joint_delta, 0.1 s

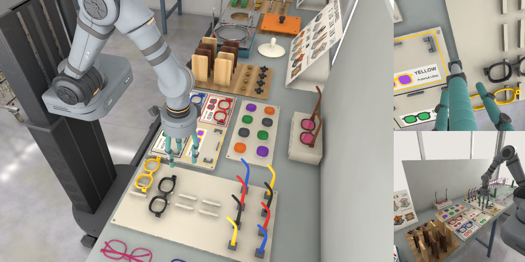R joints 55 -56 23 127 -8 34 -37, 445 -118 50, 1 1 -100, 49 -87 0, 67. Torso joints 729. Camera 657 -666 768, -20 67 -72, 96 28 0

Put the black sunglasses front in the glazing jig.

R548533503499493496423500
